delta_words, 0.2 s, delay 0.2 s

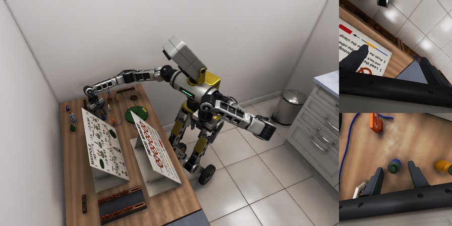R -492 1110 1058, 27 94 -21, -61 0 -79, 52. L 159 832 665, 0 100 0, 72 0 -69, 110. Base. Camera 1147, 0 72 70, 100 1 0

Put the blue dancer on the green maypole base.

R right 5 down 19 near 5 tipaway 0 L right 0
